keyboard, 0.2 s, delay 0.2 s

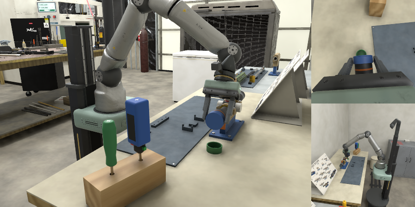R 189 284 750, -26 86 -43, -86 0 51, 63. Base. Camera 378, 0 30 96, 100 2 0

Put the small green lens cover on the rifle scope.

> r2 w1 z10
